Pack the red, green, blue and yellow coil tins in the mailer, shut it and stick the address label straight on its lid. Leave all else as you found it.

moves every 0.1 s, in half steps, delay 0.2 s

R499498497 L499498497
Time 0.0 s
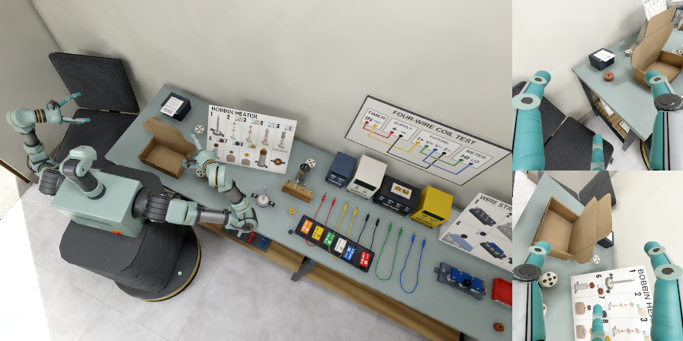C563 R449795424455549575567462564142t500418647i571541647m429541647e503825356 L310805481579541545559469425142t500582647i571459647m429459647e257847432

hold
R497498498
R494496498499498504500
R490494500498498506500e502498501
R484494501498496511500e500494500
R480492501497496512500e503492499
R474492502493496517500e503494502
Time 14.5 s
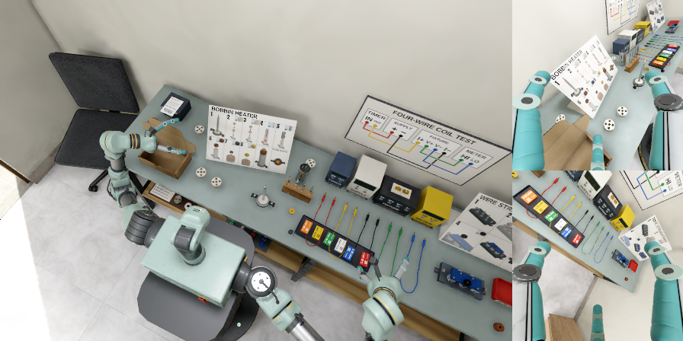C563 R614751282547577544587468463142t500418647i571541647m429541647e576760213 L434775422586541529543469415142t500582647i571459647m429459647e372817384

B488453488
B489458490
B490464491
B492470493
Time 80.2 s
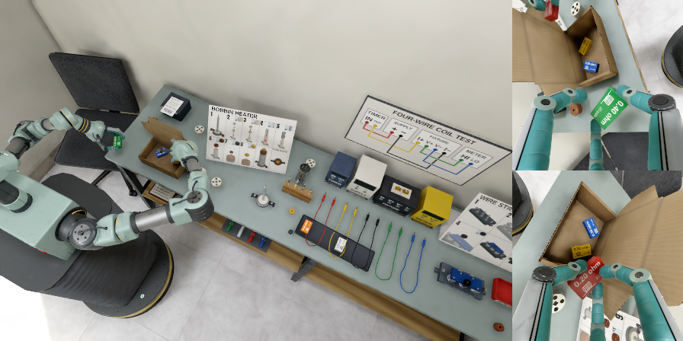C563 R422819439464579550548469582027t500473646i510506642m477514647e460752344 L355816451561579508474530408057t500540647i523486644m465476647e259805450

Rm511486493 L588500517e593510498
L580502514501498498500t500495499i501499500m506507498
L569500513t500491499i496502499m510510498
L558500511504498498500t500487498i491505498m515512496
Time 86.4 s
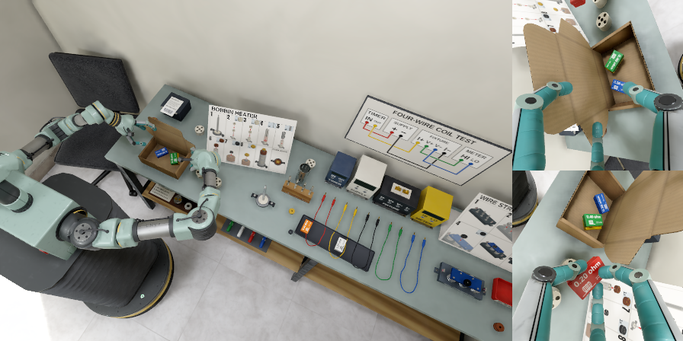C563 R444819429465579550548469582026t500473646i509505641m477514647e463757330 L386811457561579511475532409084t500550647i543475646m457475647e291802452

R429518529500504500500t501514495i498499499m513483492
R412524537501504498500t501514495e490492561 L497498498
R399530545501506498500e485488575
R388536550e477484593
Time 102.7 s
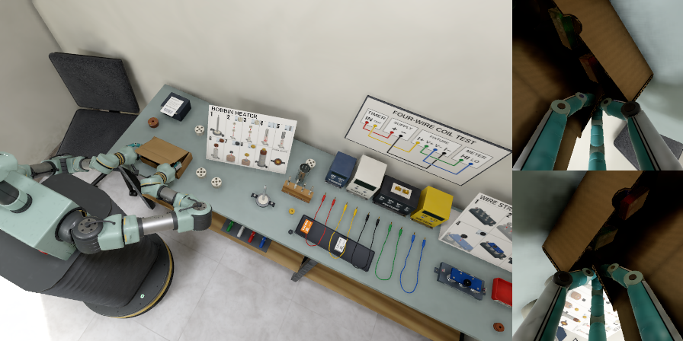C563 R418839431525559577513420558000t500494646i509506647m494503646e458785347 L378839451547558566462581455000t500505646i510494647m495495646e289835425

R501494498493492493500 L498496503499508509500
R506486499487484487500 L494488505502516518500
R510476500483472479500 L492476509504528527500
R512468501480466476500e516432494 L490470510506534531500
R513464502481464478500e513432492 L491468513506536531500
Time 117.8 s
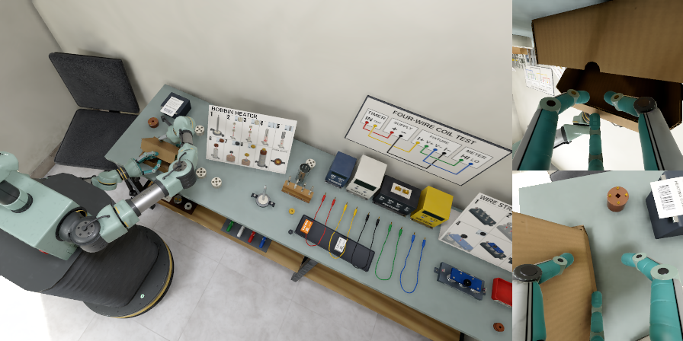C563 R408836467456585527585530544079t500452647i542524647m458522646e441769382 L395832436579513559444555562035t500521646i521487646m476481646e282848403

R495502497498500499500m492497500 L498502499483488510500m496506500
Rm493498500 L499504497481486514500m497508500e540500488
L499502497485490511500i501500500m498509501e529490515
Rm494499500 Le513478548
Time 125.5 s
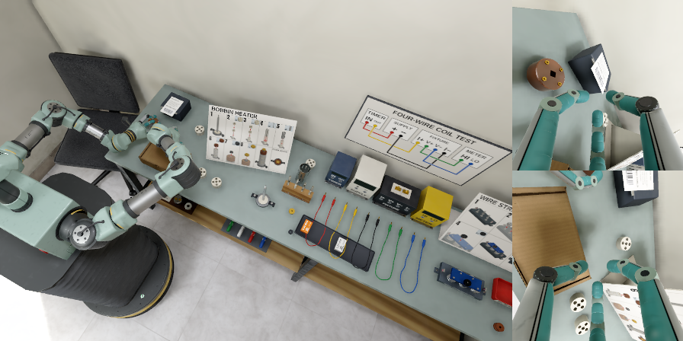C563 R419820453508588546592475532033t500475646i521512647m479512647e448741369 L386836493556530577503406534030t500523647i520488647m480488647e296779458

hold
hold
hold
L497496498
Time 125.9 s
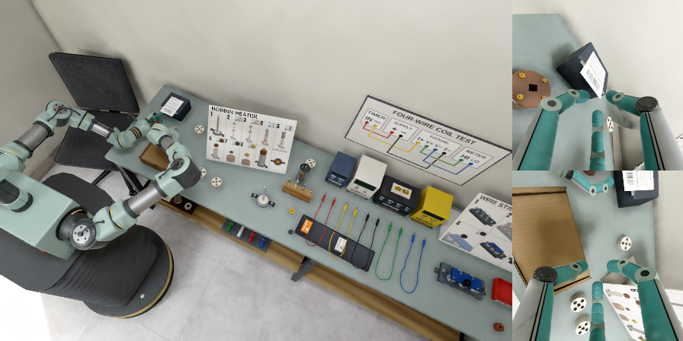C563 R419820453508588546592475532033t500475646i521512647m479512647e448741369 L392837498558527577513404524030t500523647i520488647m480488647e301778457

hold
L498500503
L503510514
L507520524
L512526535
L516524537e519530486
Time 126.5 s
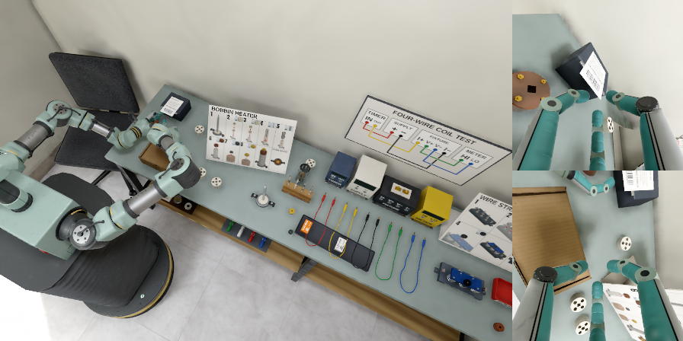C563 R419820453508588546592475532033t500475646i521512647m479512647e448741369 L392837499558527577513404524030t500523647i520488647m480488647e301779457

L516516537e521530487
L515506535e515524489
L511500530e518514491
L510498521t500498499i498502499m502501499e518508491
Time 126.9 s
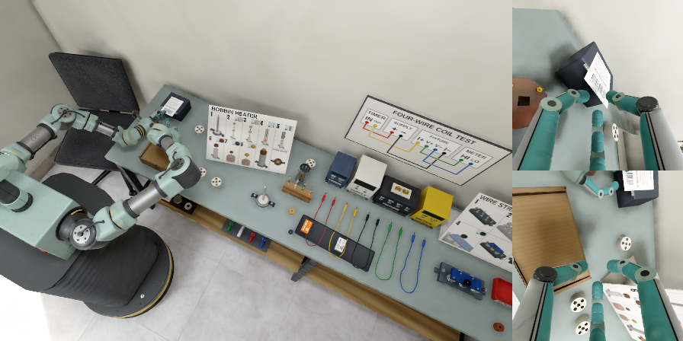C563 R419820453508588546592475532033t500475646i521512647m479512647e448741369 L395842505558527577513404524030t500523647i520488647m480488647e304783455

Lt500494498i492505497m508505497
L501496503t500498499i497502499m502501499
Lt500494498i492505496m508505497
Lt500501501i502499501m498499501
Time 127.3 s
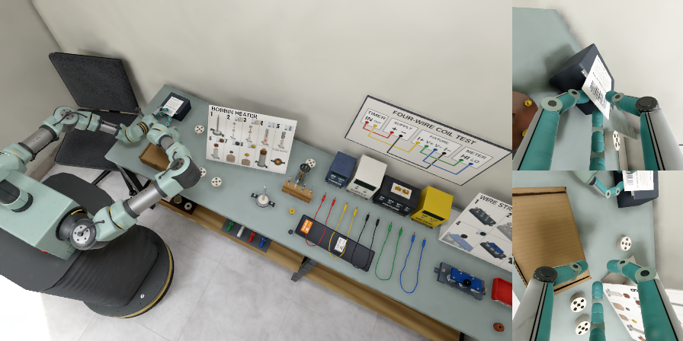C563 R419820453508588546592475532033t500475646i521512647m479512647e448741369 L397842509558527577513404524025t500521646i517490646m482490646e306784454

Lt500497499i495503498m505503498
L497496498t500502502i503498503m497498503
Lt500497499i497502499m504502499
Lt500502501i503498502m498499502
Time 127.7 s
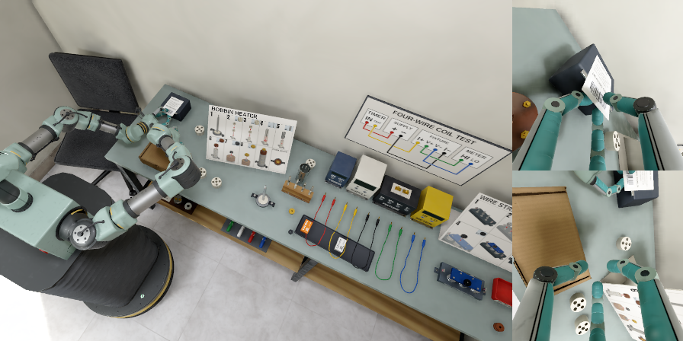C563 R419820453508588546592475532033t500475646i521512647m479512647e448741369 L397842509558527577513404524018t500518645i514492645m486492645e306784454

Lt500500501
Lt500502501i502499501m499499501
L497494498t500494497i492504496m508504496
Lt500499499i499501499m501501499
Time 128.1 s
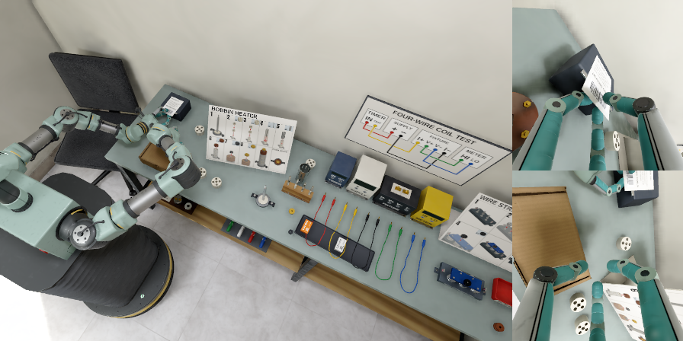C563 R419820453508588546592475532033t500475646i521512647m479512647e448741369 L397842509558527577513404524018t500518646i514492646m486492646e306784454

Lt500492497i490506495m510506495
Lt500487494i484509490m516509490
Lt500483491i479512485m521512485
Lt500506503i506496504m495497504
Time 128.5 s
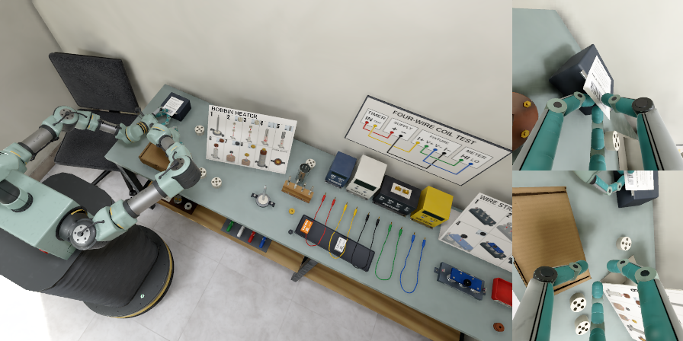C563 R419820453508588546592475532033t500475646i521512647m479512647e448741369 L397842509558527577513404524010t500515645i510494644m490494644e306784454

Lt500503502i502498502m499499502
Lt500498499i497501499m504501498
Lt500502502i507496504m494497503
L498498499t500500502m499500503
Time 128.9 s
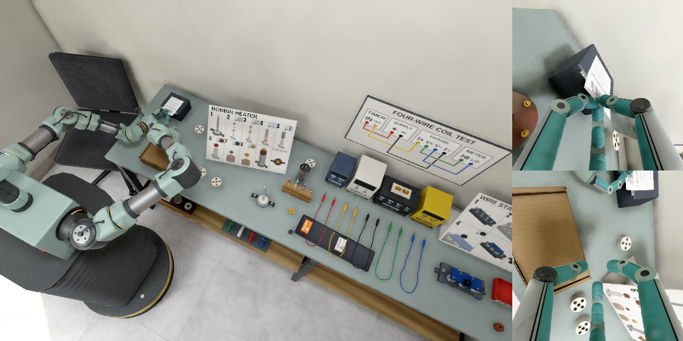C563 R419820453508588546592475532033t500475646i521512647m479512647e448741369 L397842509558527577513404524004t500513645i507497643m492496644e306784454

Lt500505502
Lt500503501i506497503m503501501
Lm505503500
Lm505503499
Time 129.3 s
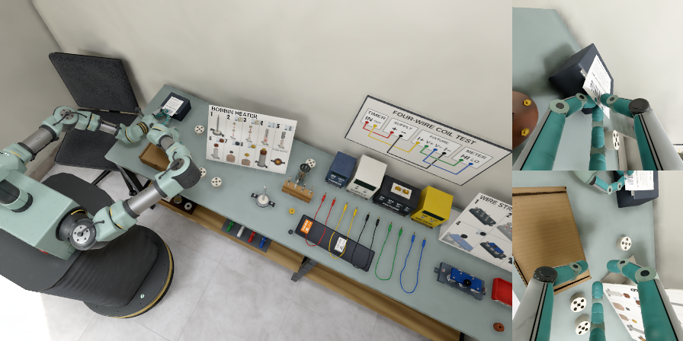C563 R419820453508588546592475532033t500475646i521512647m479512647e448741369 L397842509558527577513404524007t500514646i508495644m490495647e306784454

Lt500497499i498501499m505502497
Lt500488495i487508493m514507490
Lt500481490i478513485m523512482
Lt500482490i478513484m526513480
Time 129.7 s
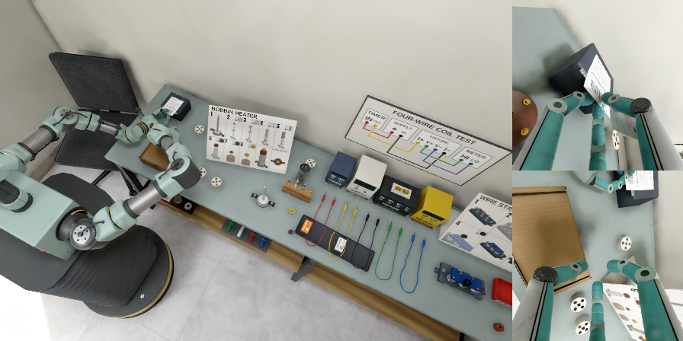C563 R419820453508588546592475532033t500475646i521512647m479512647e448741369 L397842509558527577513404524010t500516646i512493646m492497647e306784454

Lm523513482
L497494498i481510486
R498496499 L497490498
L498480496
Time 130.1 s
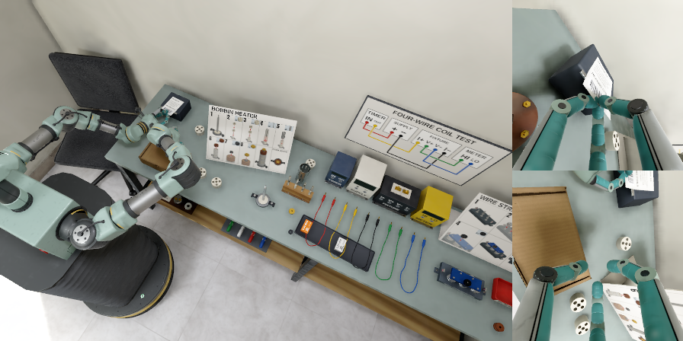C563 R419820453508588546592475532033t500475646i521512647m479512647e448741369 L397842509558527577513404524000t500510644i506498643m496499644e306784454

L496468495
L496454495
L495440494
L496434485
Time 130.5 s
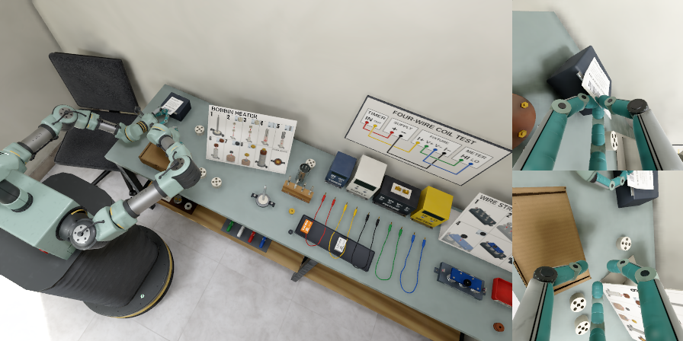C563 R419820453508588546592475532033t500475646i521512647m479512647e448741369 L397839509558527577513404524000t500510644i506498643m496499644e305782455

L497438462e493458510
L499450431497500501500e493466507
L500464398e501480503
L500474376493500503500e508494498
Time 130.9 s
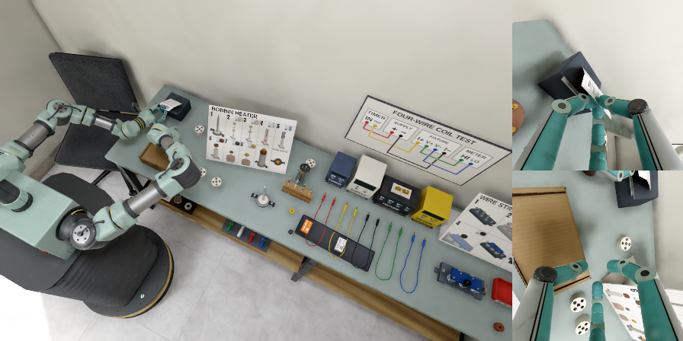C563 R419820453508588546592475532033t500475646i521512647m479512647e448741369 L396830507558527577513404524000t500510644i506498643m496499644e303775457

L503480361492498504500e519504494
L503482357489498505500e526508491
L504486360488498507500e536514486
L503490369488500507500e537518484
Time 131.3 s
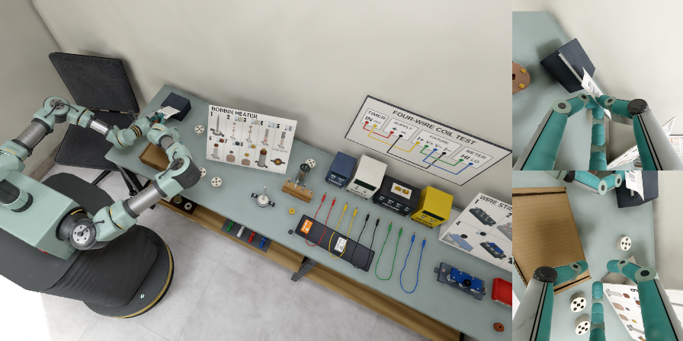C563 R419820453508588546592475532033t500475646i521512647m479512647e448740369 L396825488557530576514405527000t500510644i506498643m496499644e303772458

L501494377488500507500e538522483
L501498389489500505500e541526479
L501500399489498505500
L501500411491498503500
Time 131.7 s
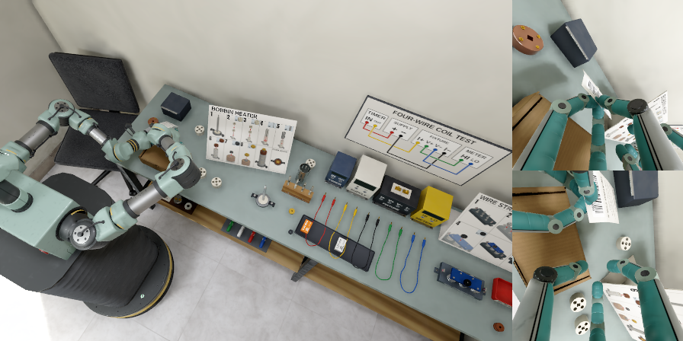C563 R419820453508588546592475532033t500475646i521512647m479512647e448741369 L397824466556538574518408534000t500510644i506498643m496499644e308775455

L500500422492498504500
L497500433493500503500
L498500443495500504500
L498498457496500502500
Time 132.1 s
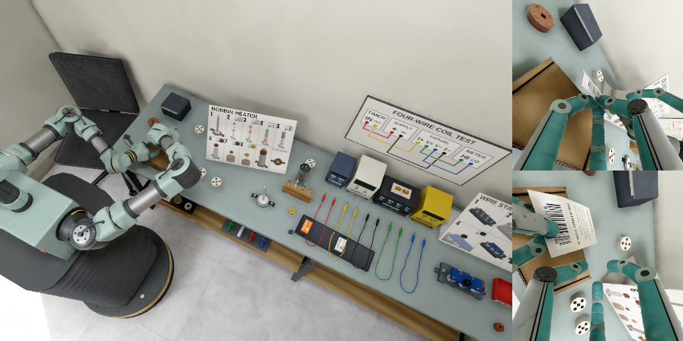C563 R419820453508588546592475532033t500475646i521512647m479512647e448741370 L397824450554543572520410539000t500510644i506498643m496499644e315780452

L498498474
hold
hold
hold
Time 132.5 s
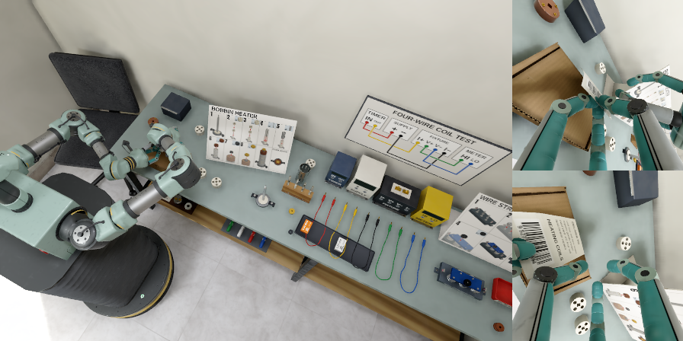C563 R419820453508588546592475532033t500475646i521512647m479512647e448741370 L397824442553546571521412542000t500510644i506498643m496499644e318783449

R490500500500498500500 L508508488498492499500
R483506503500494500500 L515520479498484499500
R471516507497494501500 L512534472
R462528513 L503540475
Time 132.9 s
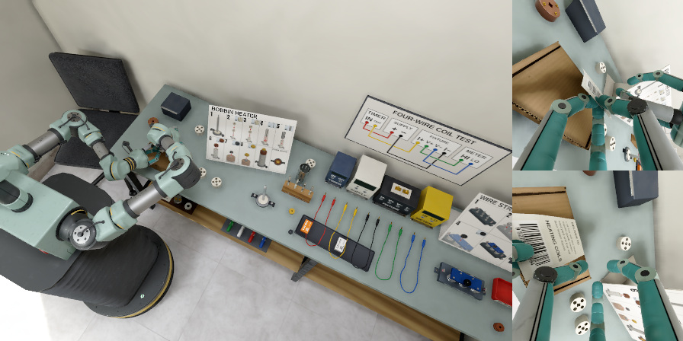C563 R419820453508588546592475532033t500475646i521512647m479512647e448741370 L397825442553546571521412542000t500510644i506498643m496499644e319784449

R454540514494500501500 L493544478
R448550515494500501500 L488544482e505526486
R453556512494500501500 L488540482e505524486
R462556510494500501500 L491534484e505518489
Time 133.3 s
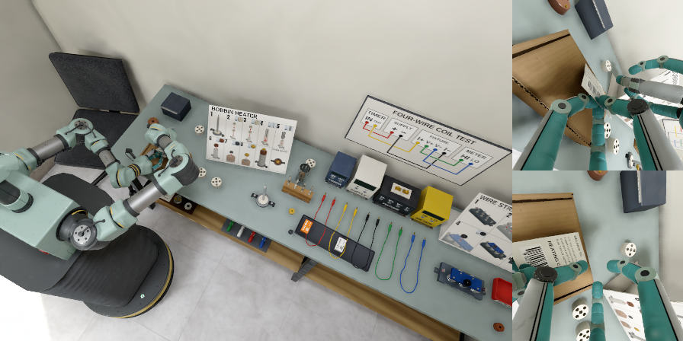C563 R414824455506589545591476535033t500475646i521512647m479512647e445743374 L399832438548547574518412544000t500510644i506498643m496499644e323792443

R477552506496500499500 L495524487e503514492
R485546504496500499500 L494514491e505506493
R492534502 L496504495
R494524501 Lt500488493i485508490m517509487
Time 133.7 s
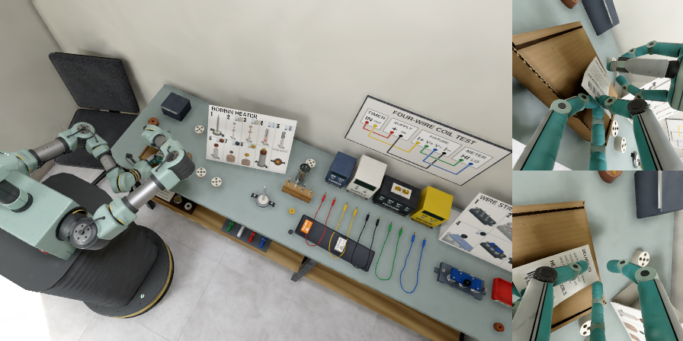C563 R407834457506591542591478535033t500475646i521512647m479512647e441749381 L398838435548547574518412544000t500510644i506498643m496499644e323796441

R496512499 Lt500496498i495503497m506503496
Lt500501500i501500500m499500500
Lt500502500i502499500m498499500
R498500499 Lt500503500i502498500m497499500
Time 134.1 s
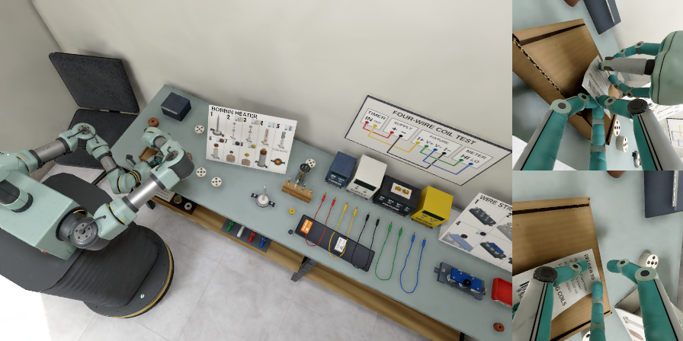C563 R406839458506591541591478536033t500475646i521512647m479512646e440752383 L398839435548547574518412544000t500510644i506498643m496499644e323796441

Rt500499501 Lt500503500m497498500
hold
Lt500500499m498499500
Lt500499500m498499500
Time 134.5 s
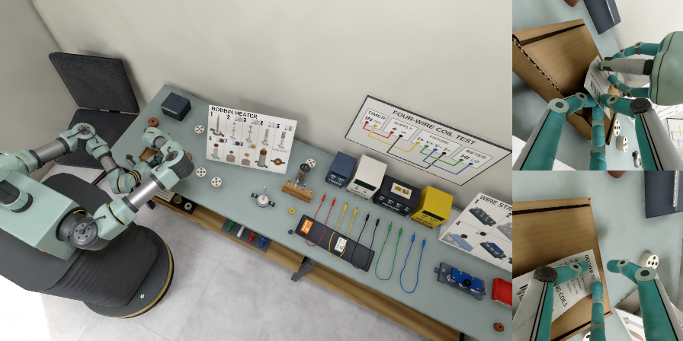C563 R406840458505591541591479536033t500476646i521512647m479512647e440752383 L398839435548547574518412544005t500513645i509496643m493497645e323796441

Rt500498501 Lm498500500
Lt500499500m497500500
L497496498
hold
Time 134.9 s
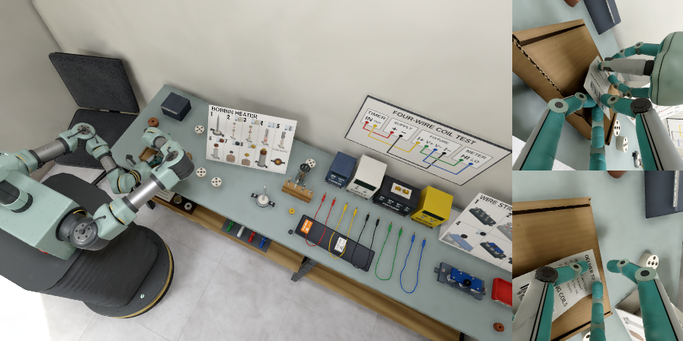C563 R406840458505591540591479536032t500476646i521512647m479512647e440752383 L398839435548547574518412544006t500513645i509495643m493496644e323796441

Rt500497501 L497494498m498500501
L497492498m498500501
hold
L497492498
L497494493
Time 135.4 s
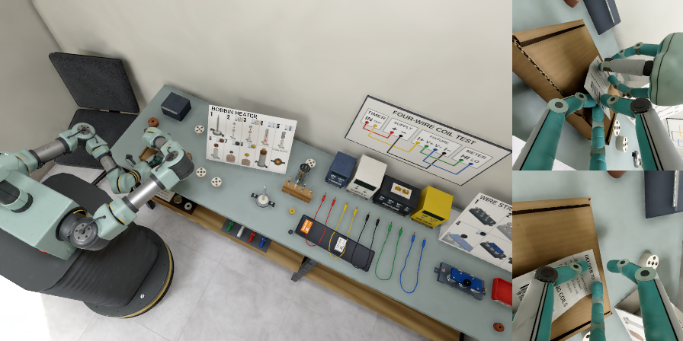C563 R406840458505591540591479536033t500476646i521512647m479512647e440752383 L398839435548547574518412544006t500513644i509495643m491496644e323796441

L493494488
Rt500497501 L492496480t500502501i502499501m496497501
L486496474t500503501i504497502m495496501
L483494464t500504502i505497503
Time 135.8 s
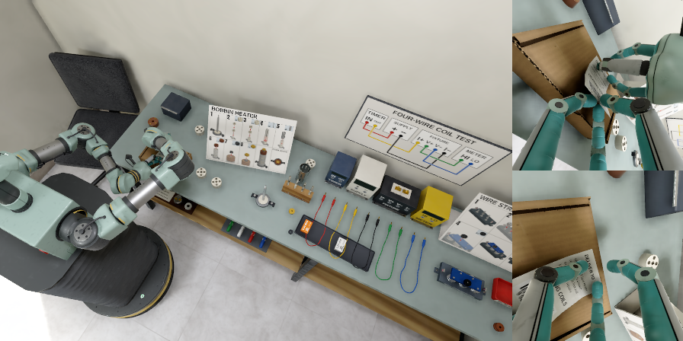C563 R406839458505591541591479536033t500475646i521512647m479512647e440752383 L397838434548547574518412544007t500513644i509495643m490496645e323796441

L478492458i504497502m497497501
L466486462t500502501i503498502
L452480474t500505501i505497501m496497501
L446472504497500501500t500513500i512493500m489493500
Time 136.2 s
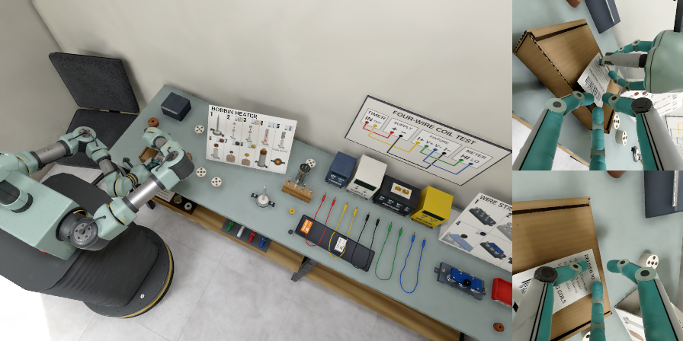C563 R406839458505591541591479536033t500475646i521512647m479512647e440752383 L395838429548547574518412544016t500516646i513493646m486492646e323801439

L449466533494500501500t500514500i512493500m488493500e455476542
L455460562493500500500
L457458580492500502500i505497500
L457456587
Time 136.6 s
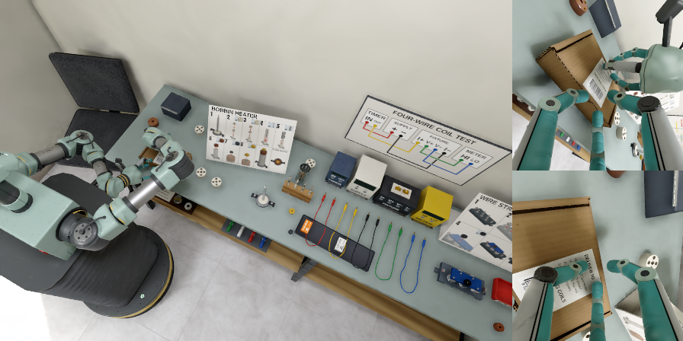C563 R406839458505591541591479536033t500475646i521512647m479512647e440752383 L387834428548548573518413545037t500528647i523487646m477487646e317806440

L456456589
Rt500497502 L459456581500500500500
L464456574503500499500
L473458564506500499500
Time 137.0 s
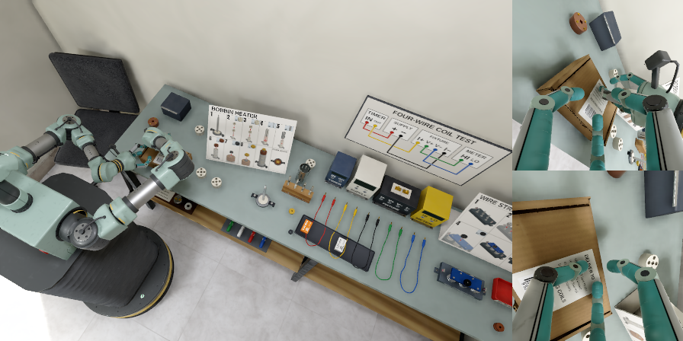C563 R406839458505591541591479536033t500475646i521512647m479512647e440752383 L381827442548551571519414548048t500532647i527484646m473484646e306792452

Rt500496501 L480460557508498498500
L486466549508498498500
L491470542
L494478527
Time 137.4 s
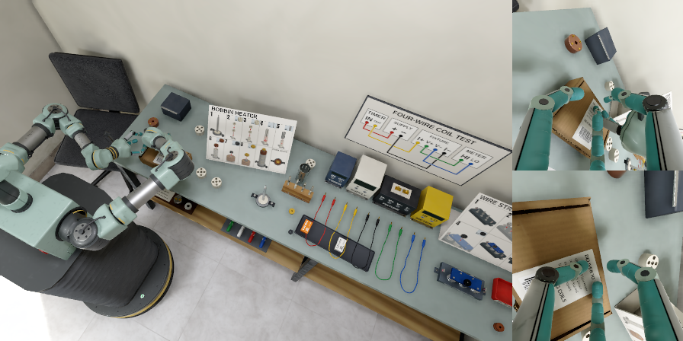C563 R406839458505591540591479536033t500476647i521512647m479512647e440752383 L376821454548549573519413546048t500532647i528484646m473484646e296782458

Rt500496501 L497486512503500499500
L499494502
hold
hold
